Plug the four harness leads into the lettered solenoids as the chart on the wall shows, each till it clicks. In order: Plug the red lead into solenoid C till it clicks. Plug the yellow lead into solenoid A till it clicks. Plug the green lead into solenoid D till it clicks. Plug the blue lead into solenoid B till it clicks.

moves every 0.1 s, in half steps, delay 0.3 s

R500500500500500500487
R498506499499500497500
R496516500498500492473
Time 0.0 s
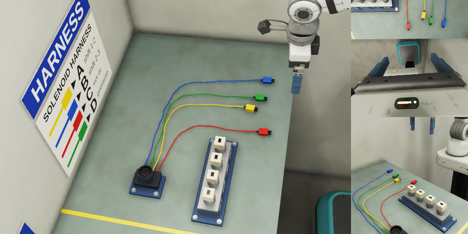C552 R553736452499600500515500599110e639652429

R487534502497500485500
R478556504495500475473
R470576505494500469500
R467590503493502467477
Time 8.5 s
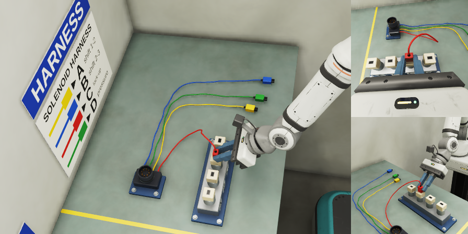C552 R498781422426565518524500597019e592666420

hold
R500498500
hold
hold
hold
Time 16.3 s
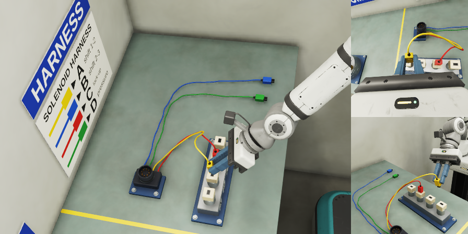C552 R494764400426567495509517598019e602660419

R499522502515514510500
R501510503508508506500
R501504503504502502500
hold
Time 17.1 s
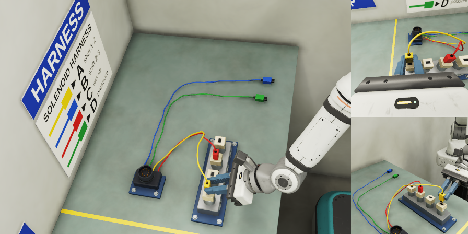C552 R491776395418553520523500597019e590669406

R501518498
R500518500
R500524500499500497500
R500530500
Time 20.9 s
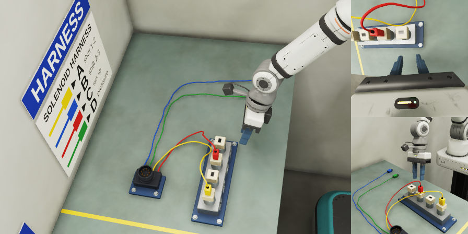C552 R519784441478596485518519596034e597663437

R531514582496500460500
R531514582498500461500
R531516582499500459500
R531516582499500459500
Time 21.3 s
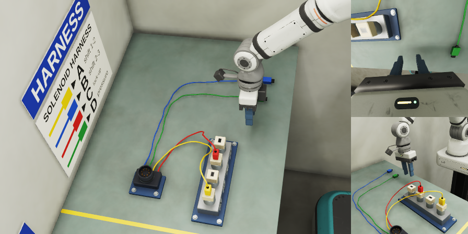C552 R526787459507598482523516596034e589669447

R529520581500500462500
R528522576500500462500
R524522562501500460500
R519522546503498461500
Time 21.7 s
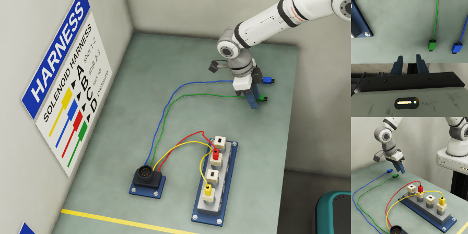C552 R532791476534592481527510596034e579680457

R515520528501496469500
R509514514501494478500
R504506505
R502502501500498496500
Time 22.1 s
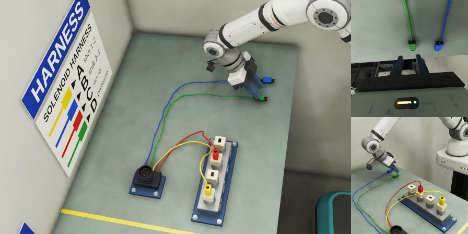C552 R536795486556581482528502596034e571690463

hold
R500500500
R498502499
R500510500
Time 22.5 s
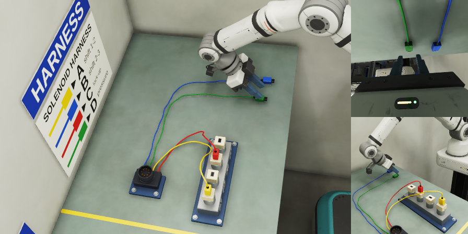C552 R536796487562576483525500597034e567696465

R500522500
R500530500
R498534499
R500526500
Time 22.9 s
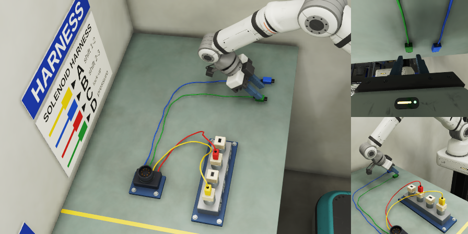C552 R536798487562576483525500597034e567697465

R500516500
R500508500
hold
hold
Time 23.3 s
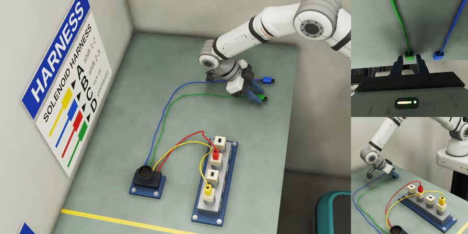C552 R536804487562576483525500597034e565700466

R500498500500500500466
hold
hold
hold
hold
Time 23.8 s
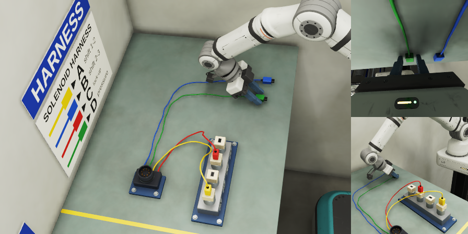C552 R536804487562576483526500597030e565701466

hold
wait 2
R500494500503500504500
R498486499502502510500
R494472494503504520500
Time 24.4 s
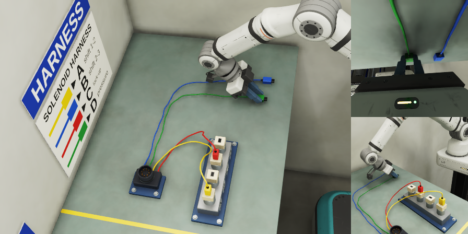C552 R536804487562576483525500597019e565701466

R490460490505504530500
R483452480506502535500
R479448471505500537500
R473450465505498537500
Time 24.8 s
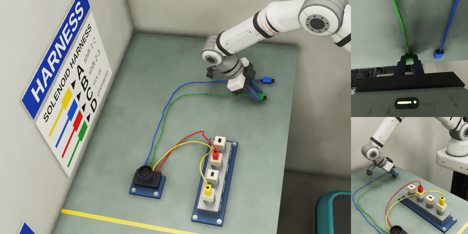C552 R535799486551584484527501596019e570692464

R471454460505498537500
R470458455505498537500
R469460452505498537500
R465464450505498537500
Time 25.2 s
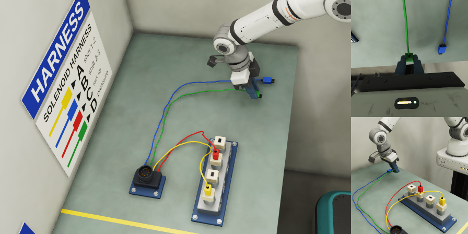C552 R530790480530594487526504596019e579680458

R465466450507496538500
R465468447507496538500
R465470446504498539500
R464474445504498539500
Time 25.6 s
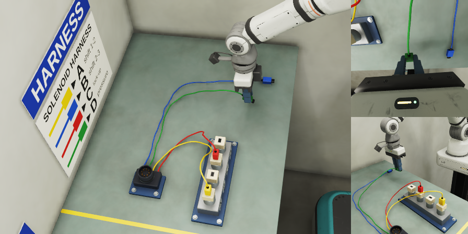C552 R524782470505600492523507597019e589669449

R464476445505498537500
R463478442507498538500
R463480442507500538500
R463484442507500538500
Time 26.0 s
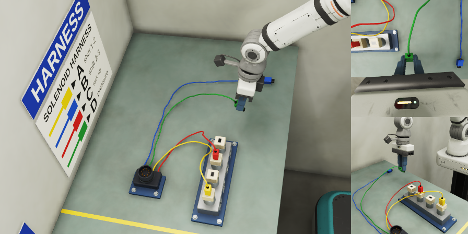C552 R516776459477597496519509598019e599662442

R463488442508500536500
R463496442510502537500
R465502443511502535500
R472512455514506534500
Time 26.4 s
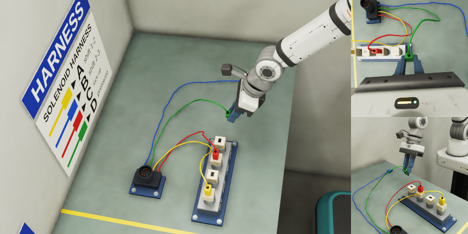C552 R508772445449586502516508598019e605659434

R478516473515510531500
R488516489515510524500
R495510497511508517500
hold
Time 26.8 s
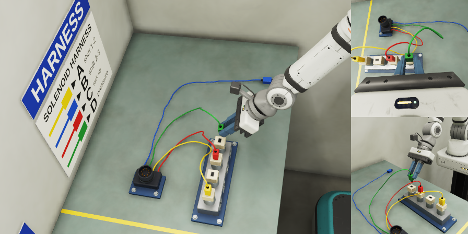C552 R503774437432573510519504598019e603660430

R500502500503502504500
hold
hold
hold
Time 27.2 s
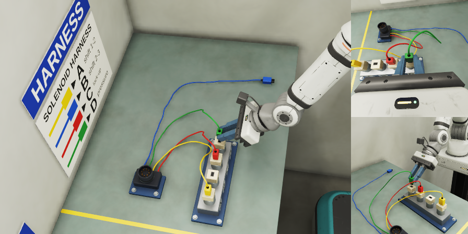C552 R501776436426565518523500597019e598662427

R499506502498500499500
R499514502
R497518501
R500518500
R500518500499500497500
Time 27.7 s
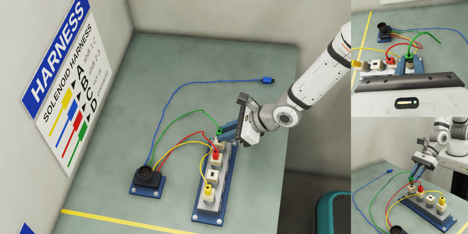C552 R501777436426565518523500597019e597662427

R500524500
R500528500
R500534500498500495500
R499534502498500492500
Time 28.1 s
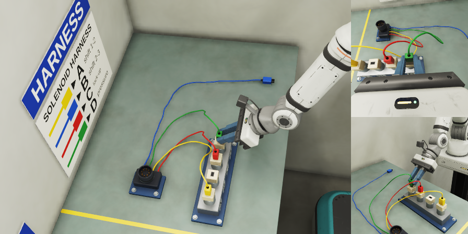C552 R501780436426565518523500597019e595664427

R499524502
R500512500498500495500
R500500500499500497500
R500496500
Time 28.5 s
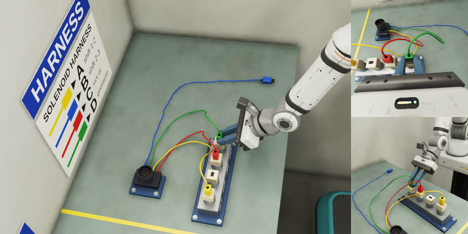C552 R501781436425564518523500597019e593665427

hold
hold
R500496500500500500515
hold
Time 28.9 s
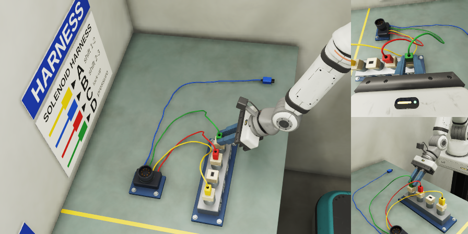C552 R501781436426565518523500597019e594664427

hold
hold
hold
hold
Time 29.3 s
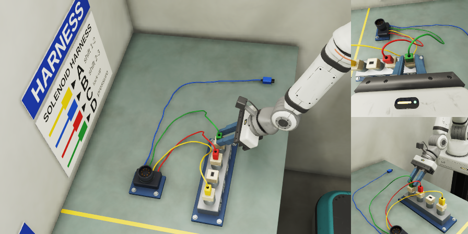C552 R501781436426565518523500597034e594664427

R507496499
R519492499499498497500
R536488505497496489500
R551488518492492480500
R556492539491494470500
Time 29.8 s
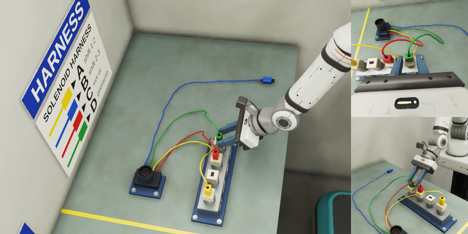C552 R501781436426565518523500597034e595664427

R555500559489496465500
R549506569490498463500
R547512577491498461500
R546514579493500462500
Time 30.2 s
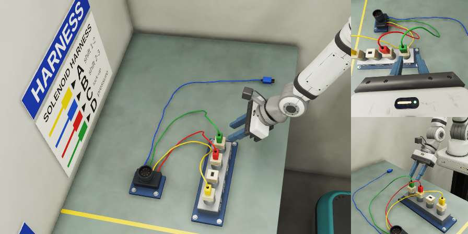C552 R512778441437577511519502598034e606659432

R544516580493500462500
R541516581493500462500
R539516580494502460500
R538516579494502460500
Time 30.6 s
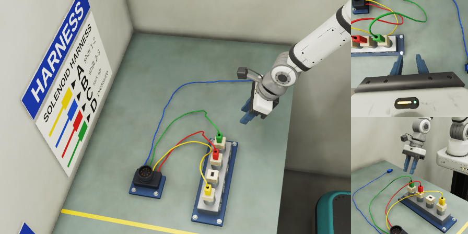C552 R520780455457590505518503598034e607659437

R538516577494502460500
R538518577493500462500
R536520578493500462500
R534522577494502460500
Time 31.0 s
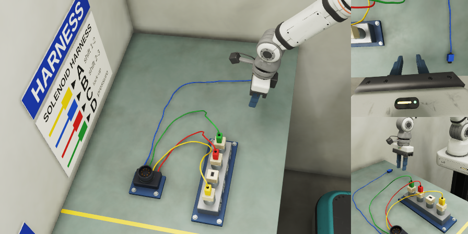C552 R528783471483599501520503598034e601662445

R534522577496502461500
R534524572495502463500
R531526569493502462500
R527528555493500462500
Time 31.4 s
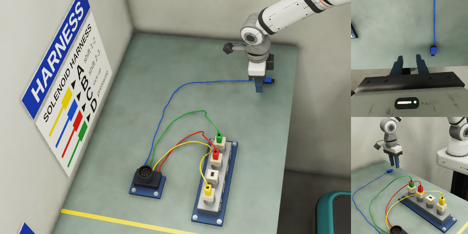C552 R537788490514599495521502598034e590672459

R521528541495498463500
R515522524495496470500
R508516511496496478500
hold
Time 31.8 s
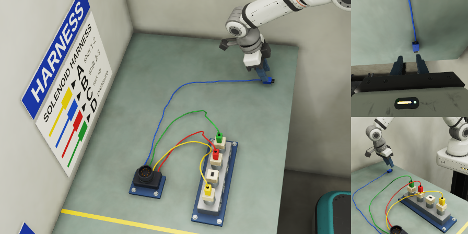C552 R543794503540591490522501598034e580685469

R503502499
hold
hold
R497510501
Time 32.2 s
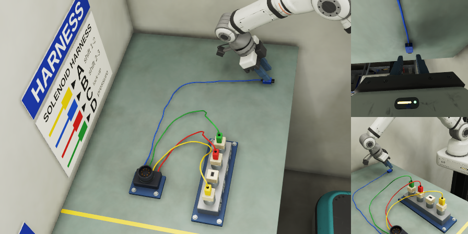C552 R544796505552585489520500598034e576690471

R497522501
R499532502
R499534502
R499526502
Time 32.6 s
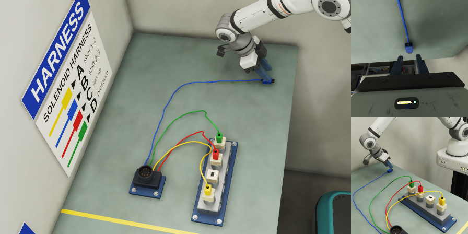C552 R544798505552585489520500598034e575691472

R500516500
hold
R500502500
hold
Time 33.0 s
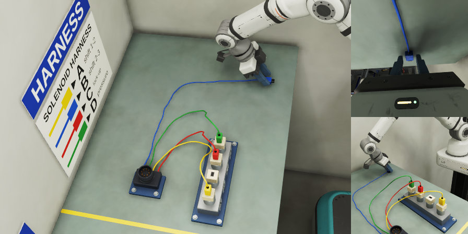C552 R544804506552585489520500598034e573695473

R500500500500498500466
hold
R500500500500500500500
hold
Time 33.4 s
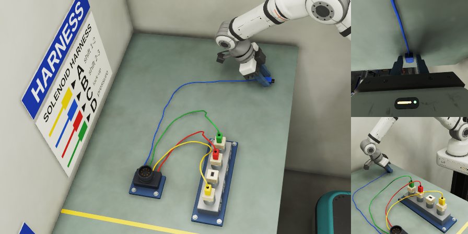C552 R544804506552585490519500598033e573695473

hold
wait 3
R500488500501500503500
R497474496502502508500
R491454484505502521500
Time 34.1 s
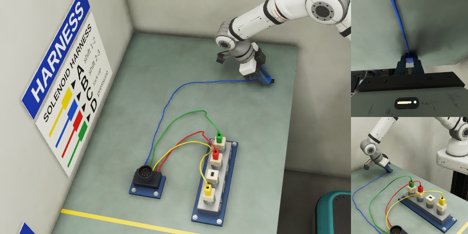C552 R544804506552585490519500598019e573695473

R482436470505502530500
R470424450506498535500
R462424435506494535500
R458428421506492535500
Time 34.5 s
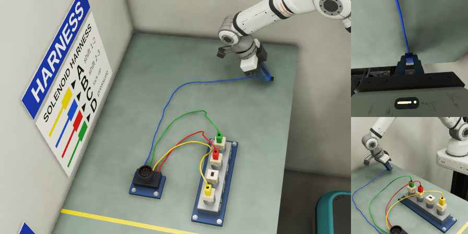C552 R542796503540591491521500598019e580685468

R456434416505492537500
R456440413503490538500
R453444409504490536500
R451446408502490535500
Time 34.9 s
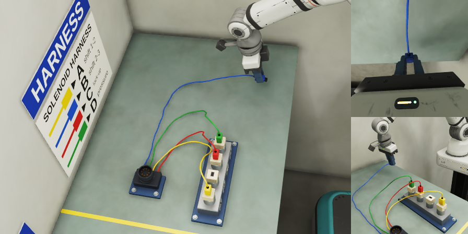C552 R533781487516599497516500599019e592669454

R450450406501490537500
R451454404500490538500
R450456401500490538500
R450458399498490538500
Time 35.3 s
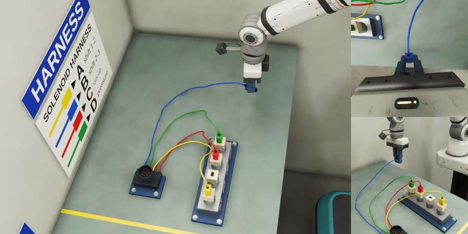C552 R524770468490599499508501600019e603661442

R448462398496492537500
R448466398496492538500
R449468396496494538500
R447474395496496538500
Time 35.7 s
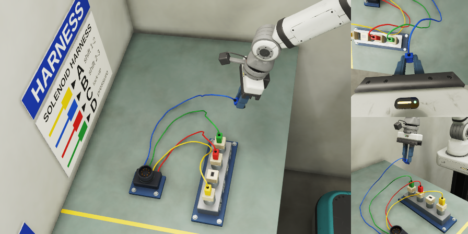C552 R514761447464593497501503600019e612656434

R445482394494500537500
R447500395494504537500
R451518400494508537500
R462550423499516531500
